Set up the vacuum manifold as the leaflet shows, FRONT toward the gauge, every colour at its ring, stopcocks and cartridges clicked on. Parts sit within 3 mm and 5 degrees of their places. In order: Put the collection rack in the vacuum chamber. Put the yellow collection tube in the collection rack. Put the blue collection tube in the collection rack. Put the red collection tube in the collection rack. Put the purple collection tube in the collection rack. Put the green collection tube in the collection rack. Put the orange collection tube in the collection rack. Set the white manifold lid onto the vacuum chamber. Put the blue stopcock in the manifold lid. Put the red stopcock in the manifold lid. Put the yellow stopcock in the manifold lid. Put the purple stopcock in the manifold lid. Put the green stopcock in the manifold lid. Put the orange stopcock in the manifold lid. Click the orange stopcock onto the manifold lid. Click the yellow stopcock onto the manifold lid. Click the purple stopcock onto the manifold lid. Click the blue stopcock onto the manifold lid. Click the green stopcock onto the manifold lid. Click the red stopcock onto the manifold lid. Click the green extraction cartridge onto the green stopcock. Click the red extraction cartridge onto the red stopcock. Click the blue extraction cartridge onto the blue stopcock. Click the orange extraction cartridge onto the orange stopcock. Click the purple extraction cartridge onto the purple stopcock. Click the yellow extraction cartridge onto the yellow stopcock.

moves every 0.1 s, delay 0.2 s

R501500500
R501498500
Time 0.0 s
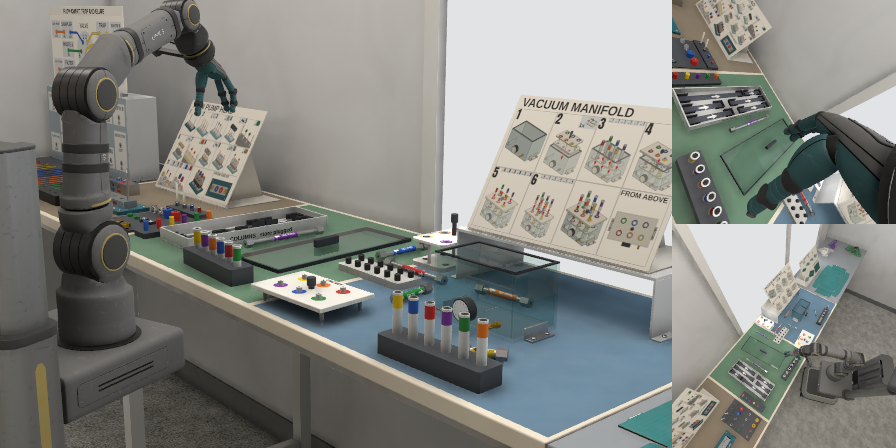C513 R436552724500600500555500583081t513490603i518589604m503590605e394536636

R501492500e500492500
R501483500e500483500
R501474500e500476501
R501468500e501474502
R501470500e501474502
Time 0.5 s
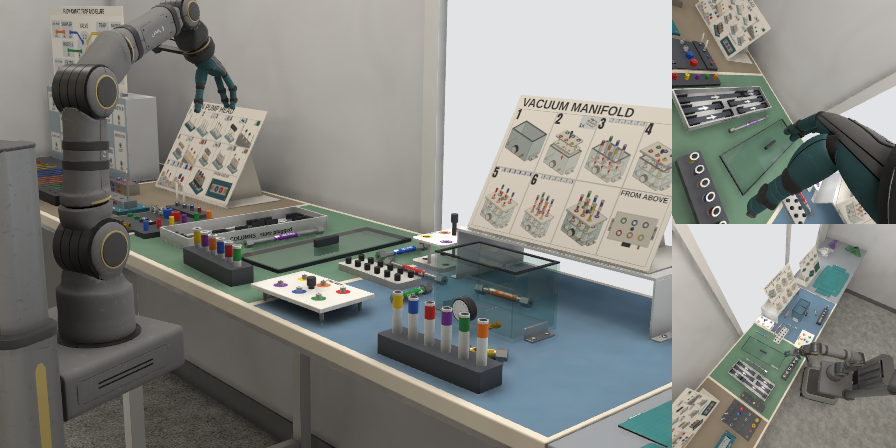C513 R436549724500600500555500583081t513490603i518589604m503590605e394532636

R501473501e501474501
R501474500e500474500
R501474500e500474500
R501474500e500474500
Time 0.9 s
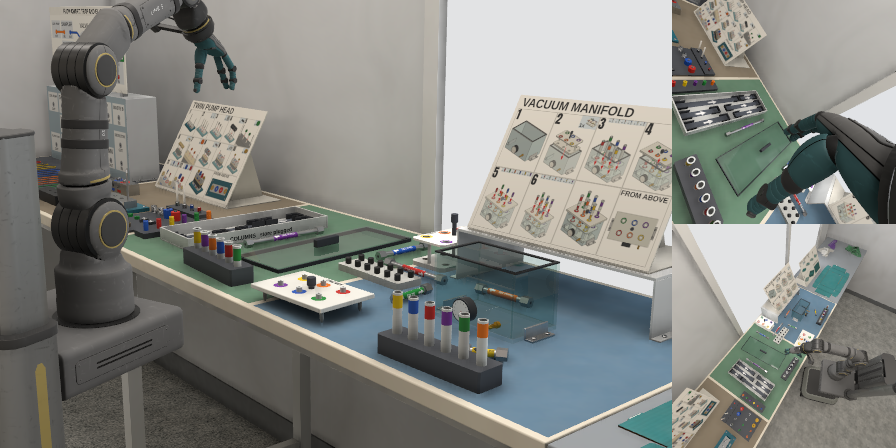C513 R436539724500600500555500583081t513490603i518589604m503590605e394523636

R501474500e500474500
R501477500e499474499
R501484500e499477497
hold
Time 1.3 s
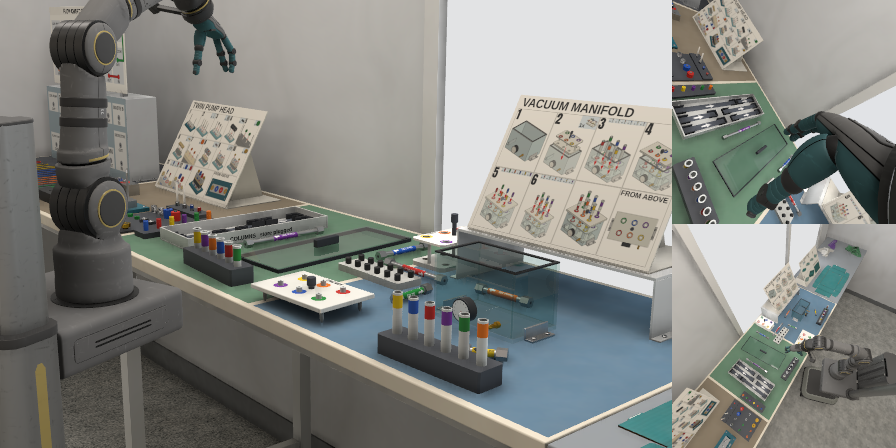C513 R436530724500600500555500583081t513490603i518589604m503590605e394514636

hold
hold
hold
R504507506501503500500t500502501i500498501m500498500
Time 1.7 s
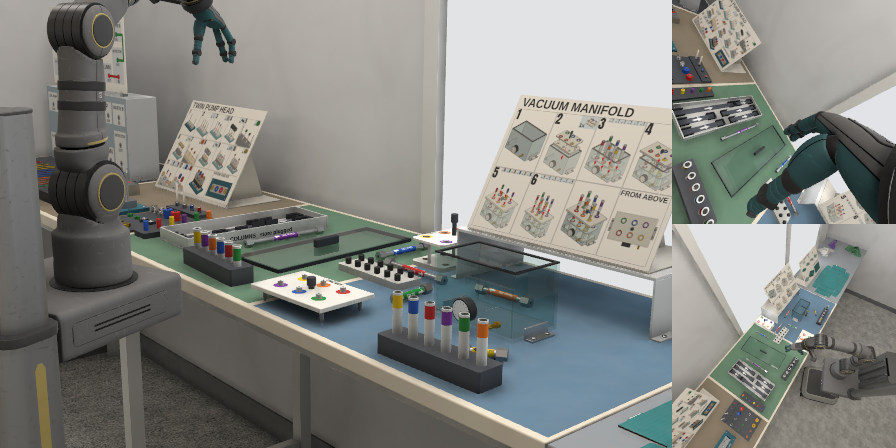C513 R436527724500600500555500583081t513490603i518589604m503590605e394510636

R509517513501506499500t500507501i500493501m500492500
R515531524502510499500t500511501i500489501m500488500
R521543532503514498500t500512500i500488500m500488500
R527553539504518497500t500512500i500489500m500488500
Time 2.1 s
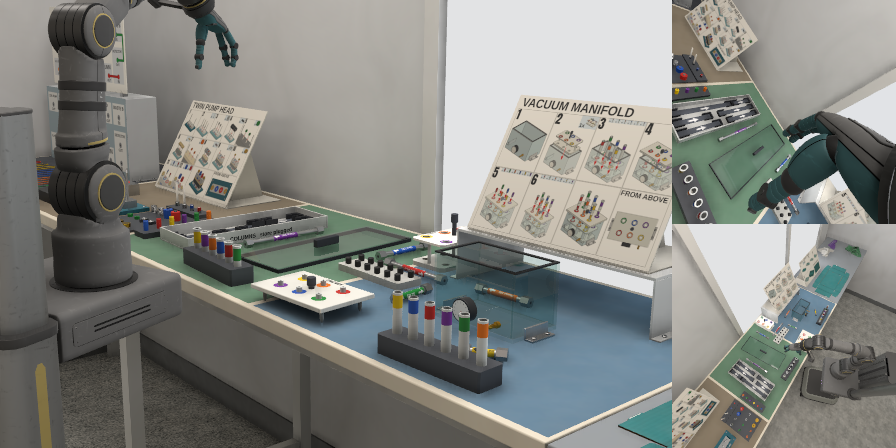C513 R439532728501600501560499580073t513496605i518581606m503582605e395511637

R530559543504520496500t500512500i500489500m500488500
R533562544504521495500t500513500i500488500m500488500
R534563545504521495500t500506500i500498500m500499500
R535563544504521495500t501520497i500489499m500495499
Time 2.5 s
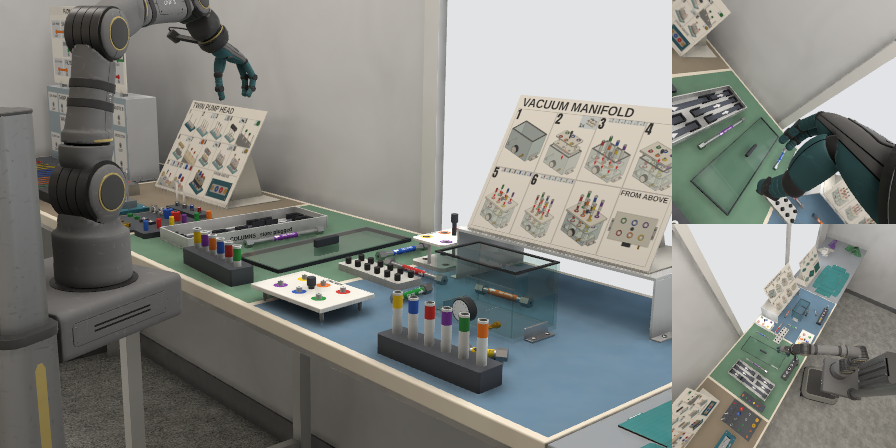C513 R449551742505600504576493564044t513511605i518567606m503567605e400513648

R536563543504521495500t500502500i500496500m500496500
R538563542504521494500t500507499i500492499m500495499
R538563541503521494500t500495501i500501500m500498500
R536559537503519494500
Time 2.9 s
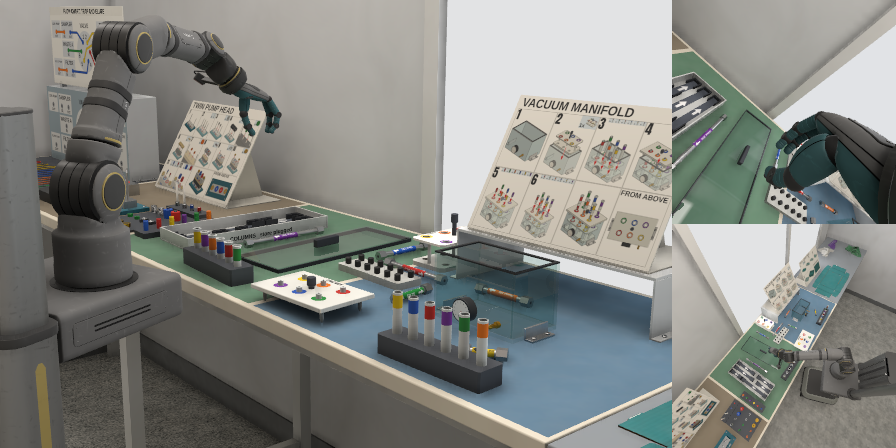C513 R461572756512599505589487543028t513521604i518560605m503563605e406521667

R532552533502517495500
R526539524502513496500t500498500
R518527517502509497500
R511515509
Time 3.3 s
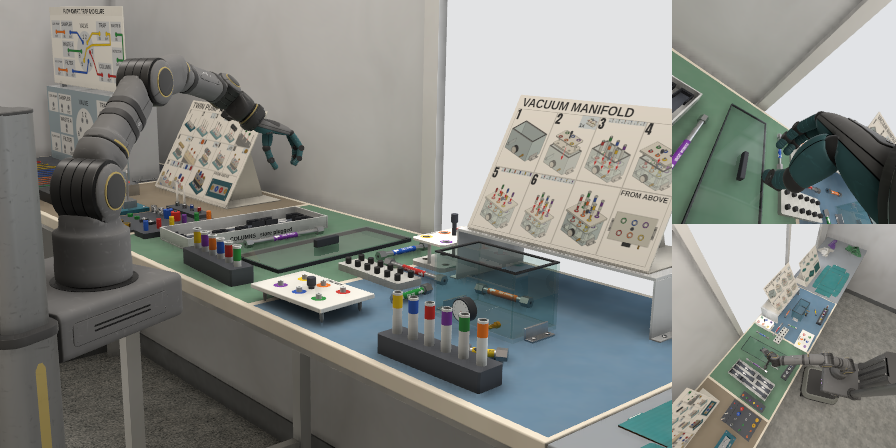C513 R473591768518598504595481523032t513518605i518561605m503562605e411540684

hold
hold
hold
hold
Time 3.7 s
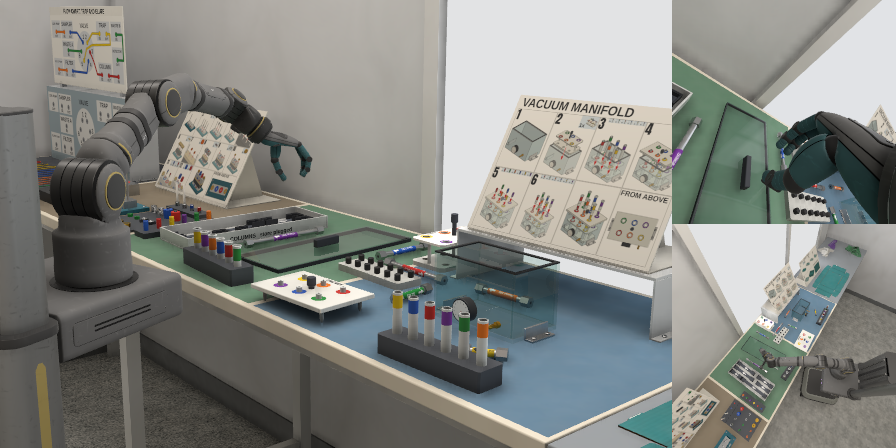C513 R476595770520598505596479519032t513517604i518561605m503562605e412546688

hold
hold
R501498499
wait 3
B501499499
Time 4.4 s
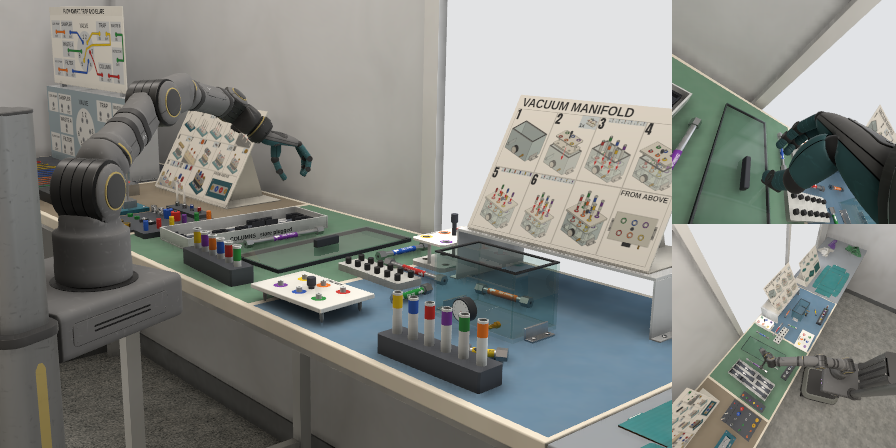C513 R476594770520598505596479519032t513517604i518561605m503562605e412545688

B506496492
B517488480
B528479466
B538471454
B544466445
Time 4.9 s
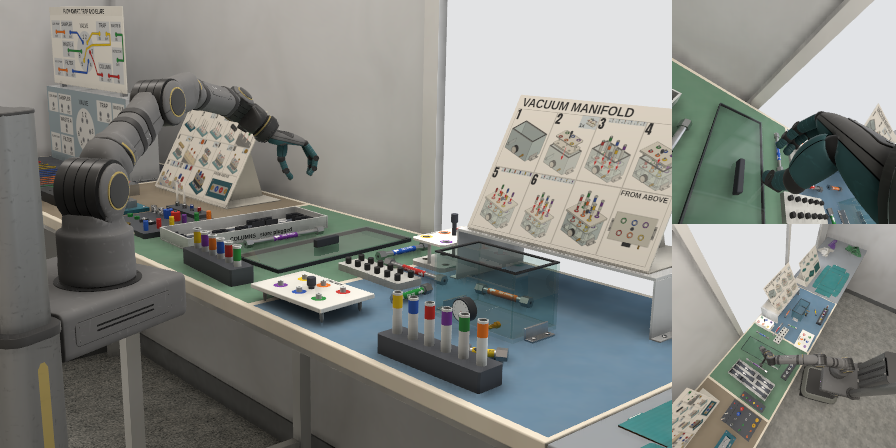C513 R486594768521598504597479515032t513517604i518561605m503562605e424545689

B547464441
B546464442
B542467446
B536472454
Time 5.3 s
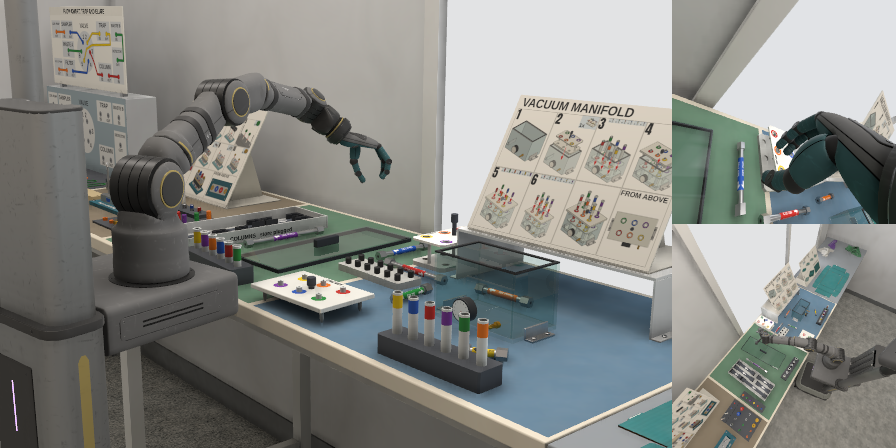C513 R533594756521598500598479499032t513517604i518561605m503562605e458545688

B527480466
B515489481
hold
hold
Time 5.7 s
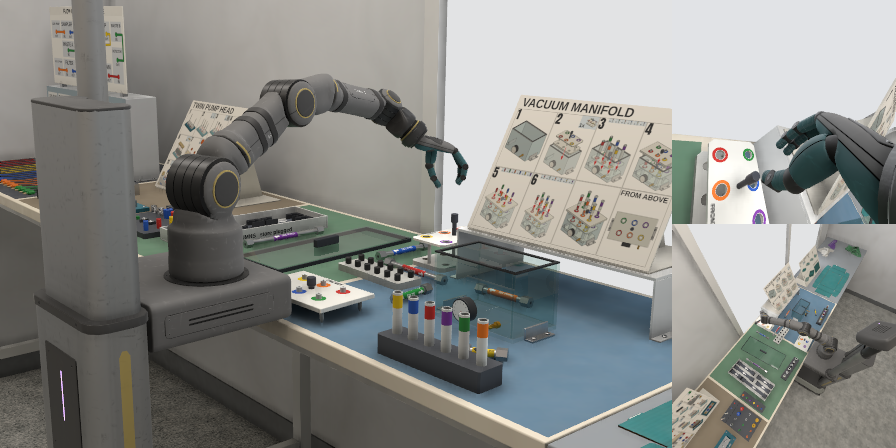C513 R566595742520598498597480487032t513517604i518561605m503562605e479545685

hold
hold
hold
hold
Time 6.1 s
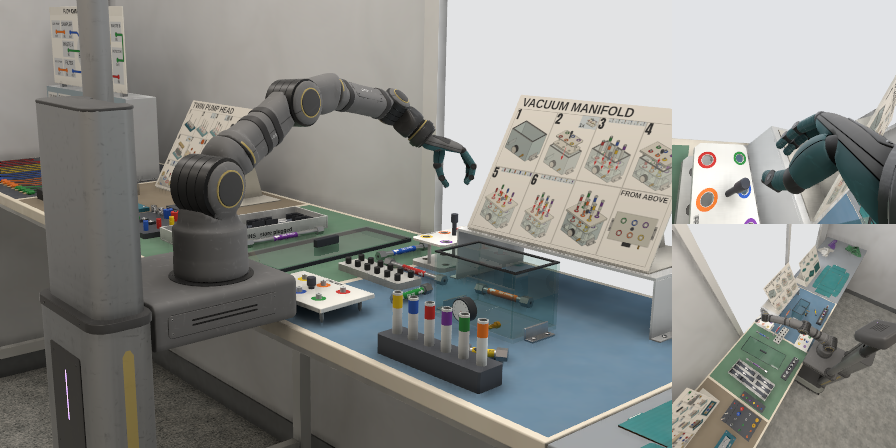C513 R566594742521598498597479487032t513517604i518561605m503562605e479545685

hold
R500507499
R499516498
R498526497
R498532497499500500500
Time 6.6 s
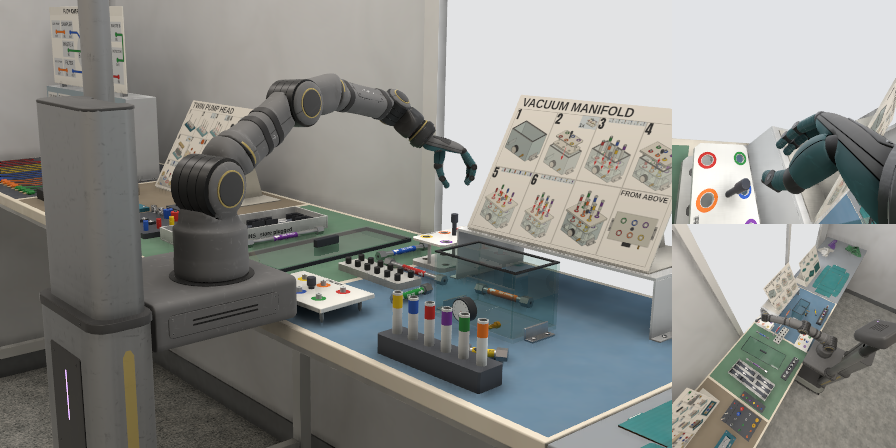C513 R566595742521598498597479487032t513517604i518561605m503562605e479546685

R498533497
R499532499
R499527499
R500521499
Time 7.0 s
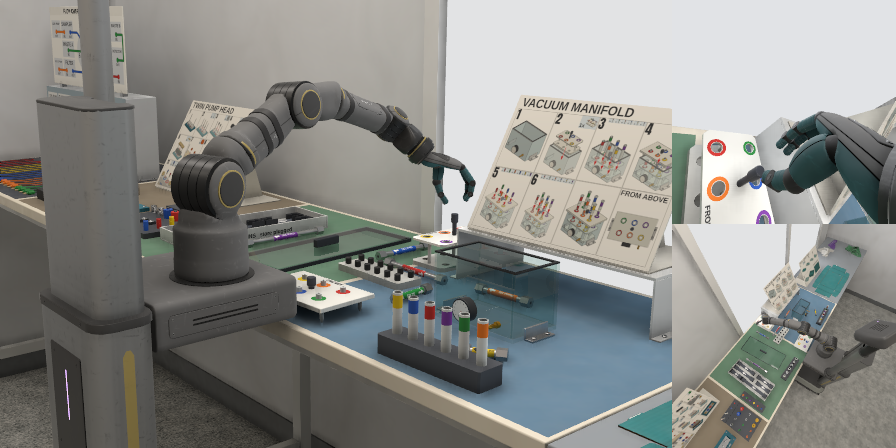C513 R565606741521598497597479487032t513517604i518561605m503562605e479548686

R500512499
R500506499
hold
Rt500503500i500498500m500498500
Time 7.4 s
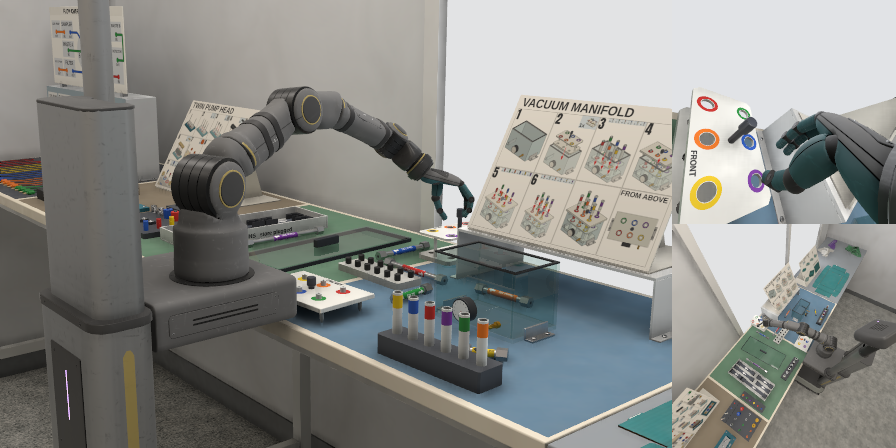C513 R565613741521598497597479487032t513517604i518561605m503562605e479550687

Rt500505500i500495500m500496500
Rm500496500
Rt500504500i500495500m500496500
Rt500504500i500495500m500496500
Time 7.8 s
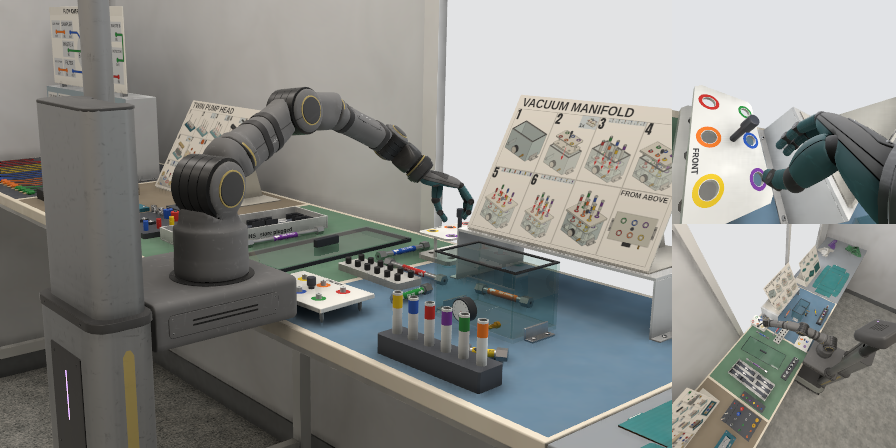C513 R565613741521598497597479487026t513520604i518558605m504560605e479550687

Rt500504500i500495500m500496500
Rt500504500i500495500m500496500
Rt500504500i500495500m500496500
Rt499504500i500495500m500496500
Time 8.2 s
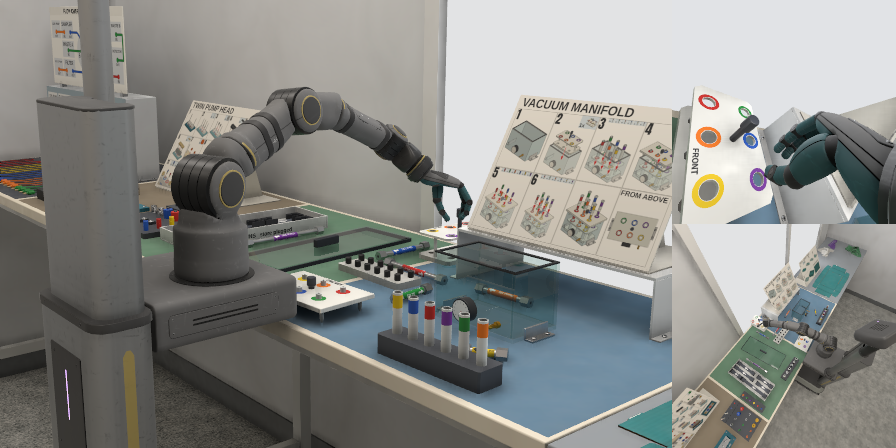C513 R565613741521598497597479487016t513525604i518552605m504555605e479550687

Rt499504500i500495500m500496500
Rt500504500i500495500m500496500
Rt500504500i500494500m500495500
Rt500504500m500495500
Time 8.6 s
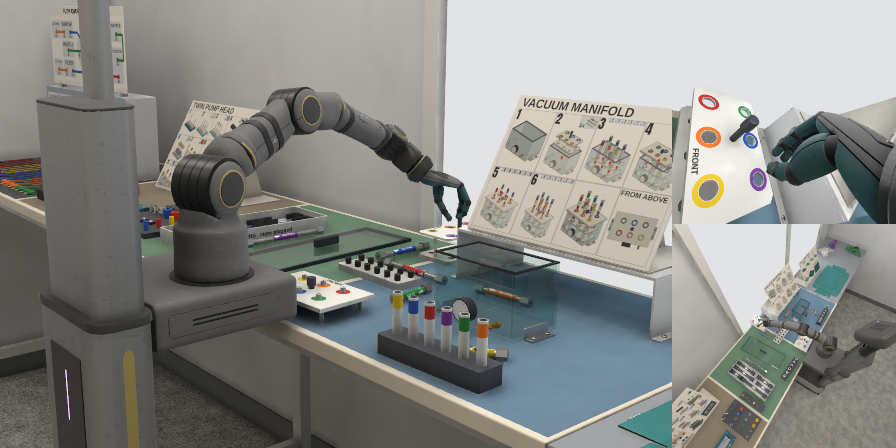C513 R565613741521598497597479487006t512529604i518547606m504550605e479550687

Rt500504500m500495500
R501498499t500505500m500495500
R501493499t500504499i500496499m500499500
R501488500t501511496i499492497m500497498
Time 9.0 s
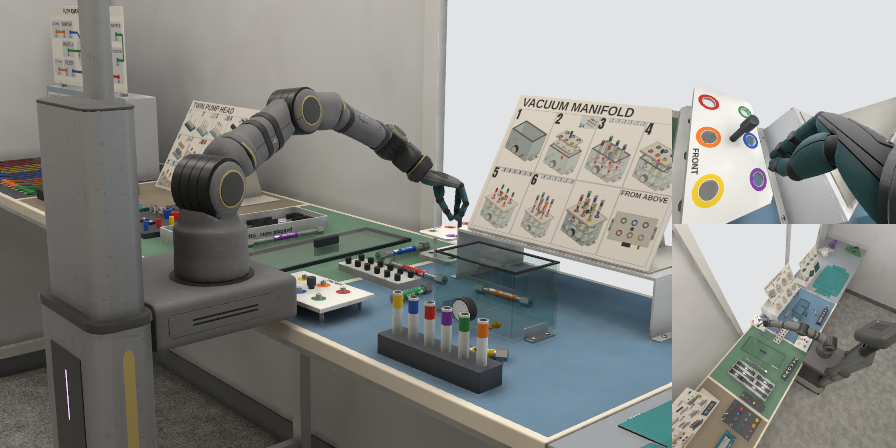C513 R565613741521598497597479487000t513533605i518543606m504544605e479550687

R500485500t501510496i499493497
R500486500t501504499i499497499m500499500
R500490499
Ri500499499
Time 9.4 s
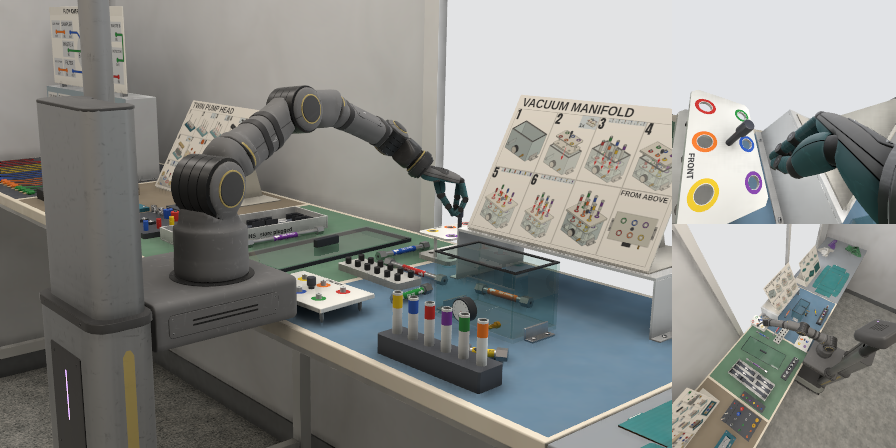C513 R565610741521598497597479487000t511535604i518541605m503542604e479548687

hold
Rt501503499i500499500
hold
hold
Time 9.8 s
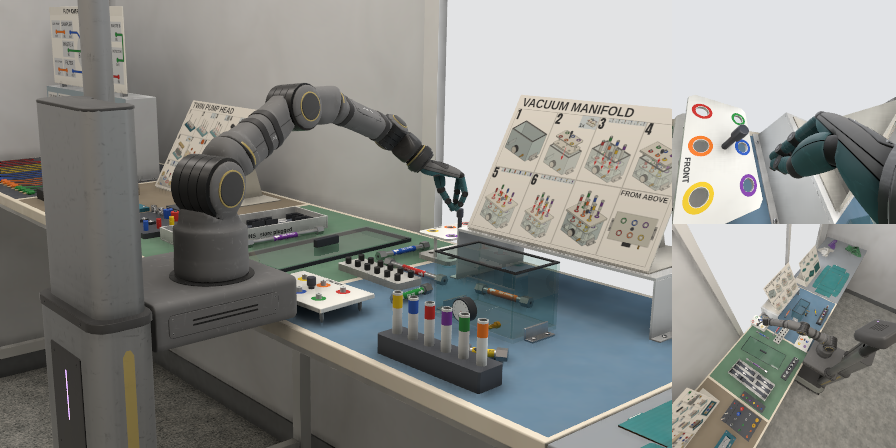C513 R565608741521598497597479487000t512535604i518542605m503542605e479548686

hold
Rt501504498
hold
Ri500498499
R501494499t501501499i500501500m500502500
R501486499t501492501i501512502m500510501
R500479499t501484501i501519502m500516501
R500478500t501483500i501519500m500516500
R500482500t500488500i500514499m500511500
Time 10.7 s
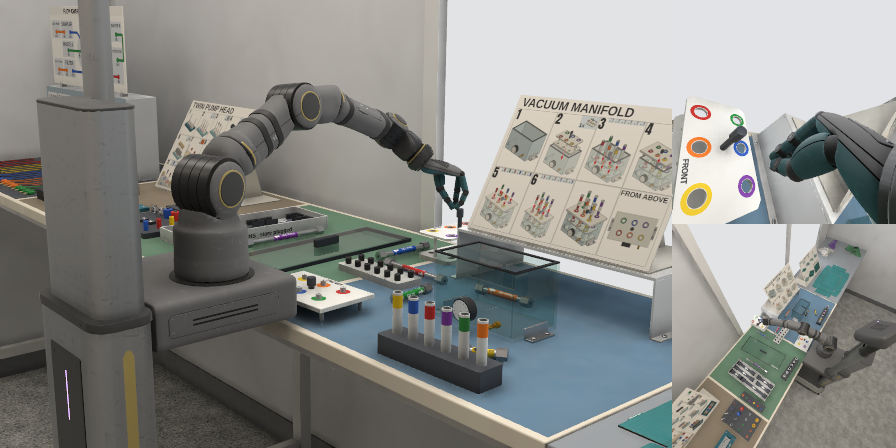C513 R565605741521598497597479487003t512531604i518545606m503548605e478546686

Ri500507498
Rt500498500m500502500
Rt501500500i499500500
Rt500501500i499500500
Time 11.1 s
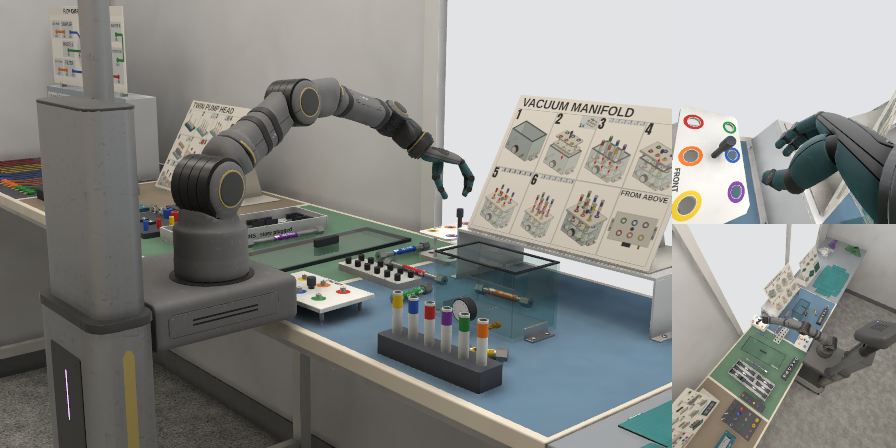C513 R565600741521598497597479487033t512516605i518562606m503561606e478545685

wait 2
R500499500
R497494506500496497500
R495488514500491494500
R500482524500485490500
R507482530500482488500
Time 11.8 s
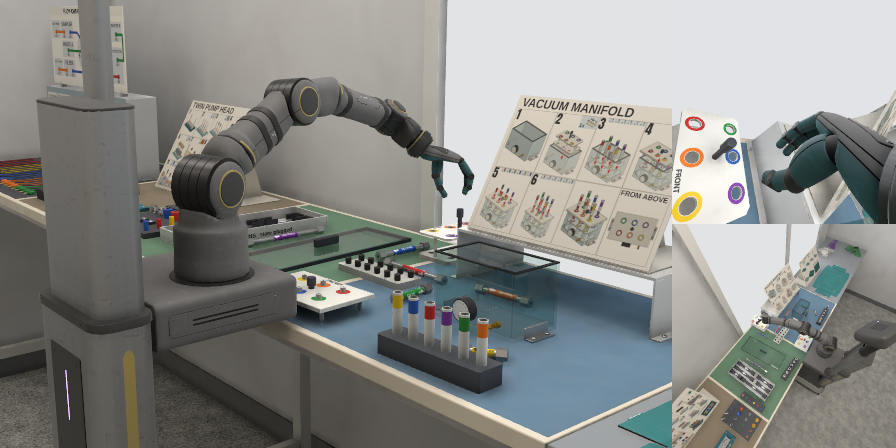C513 R564598743523597498597476491032t513517605i518562605m503561605e477544685

R513495528501483489500
R515510521501487491500
R512520512
R507522505
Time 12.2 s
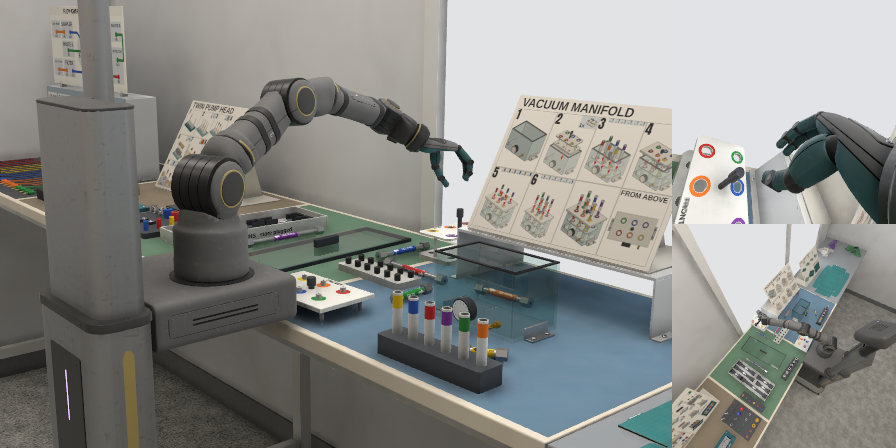C513 R568596753535594503593465509032t513517605i518562605m503561605e477547687

R502516501
hold
hold
hold
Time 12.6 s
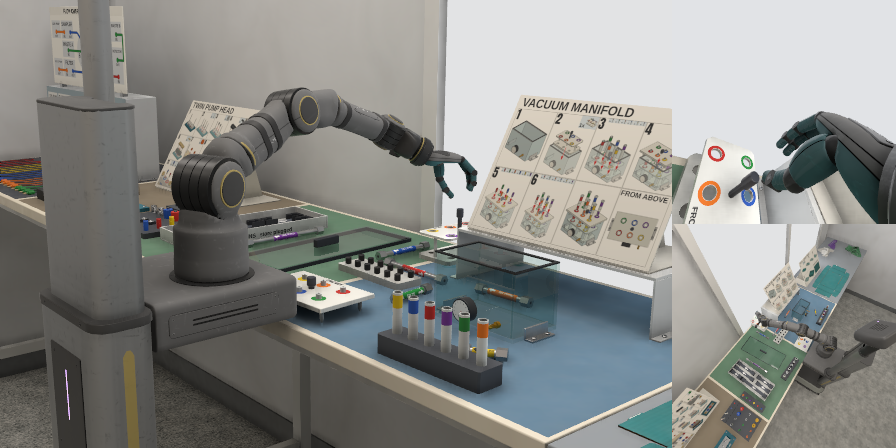C513 R570602754537593504592462512032t513517605i518562605m503561605e478550689

hold
R501507499
R501514499
R501522500
R500526500
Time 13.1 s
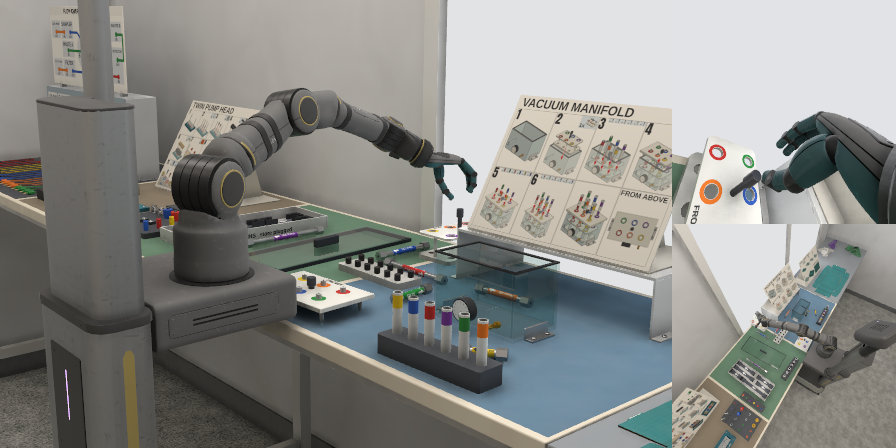C513 R570604754537593505592462512032t513517605i518562605m503561605e478551689

R500524500
R500520499
hold
R500505499
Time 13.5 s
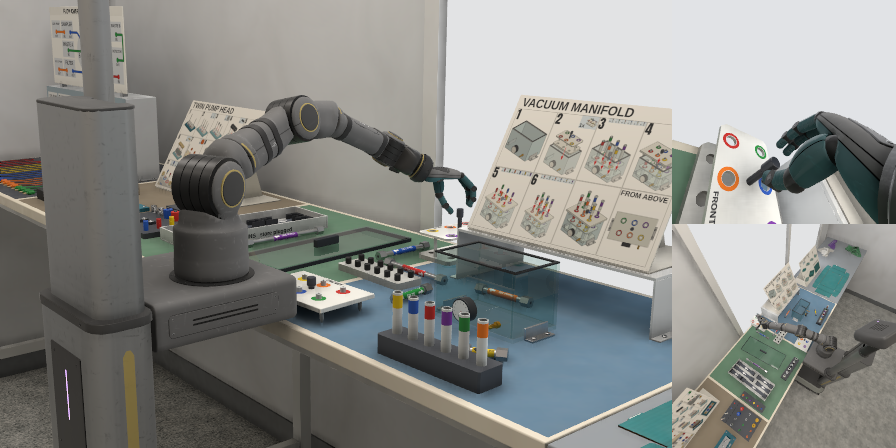C513 R570612754537593505592462512032t513517605i518562605m503561605e478555691

hold
Rt500503500i500497500m500497500
Rt500505500i500495500m500494500
Rt500505500i500495500
Rt500505500i500495500m500494500
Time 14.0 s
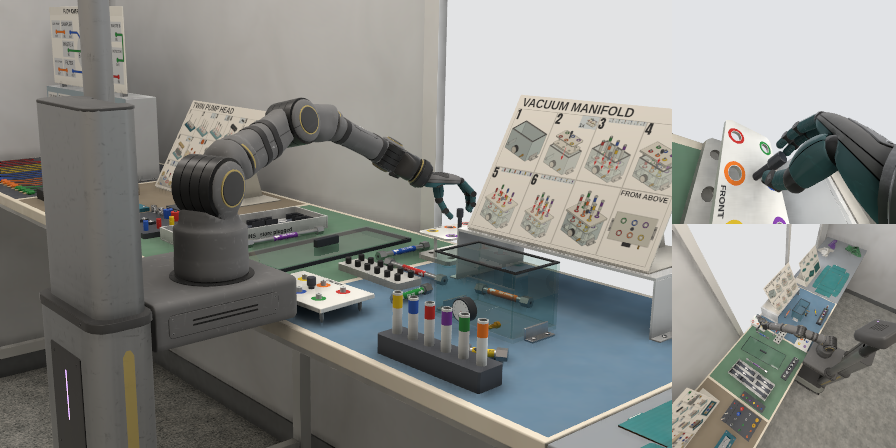C513 R570613754537593505592462512029t513518605i518560605m503560605e478556691

Rt500505500i500495500m500494500
Rt500504500i500495500m500494500
Rt500505500i500495500m500494500
Rt500505500i500495500
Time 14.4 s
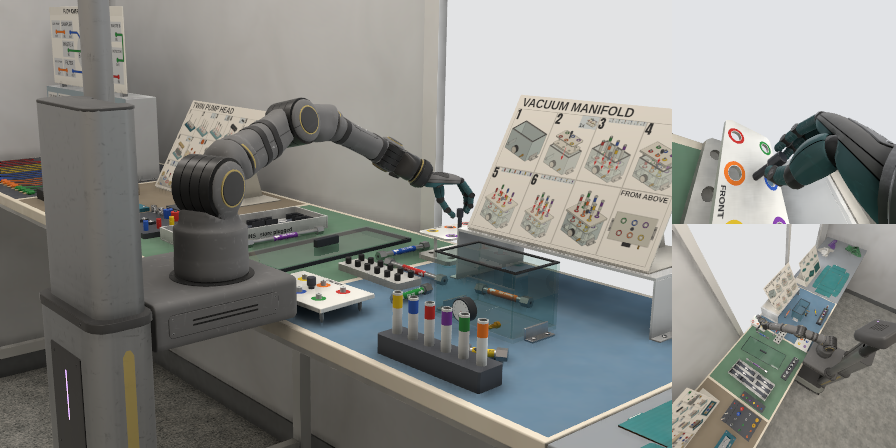C513 R570613754537593505592462512016t513525605i518554605m503552606e478556691

Rt500501500i500497500m500498499
Rt500507498i500495498m500496498
Rt501514495i500492497m500494497
Rt502519493i499489496m501493497
R501499499t501512496i499493498m501495498
R501493499i499493497
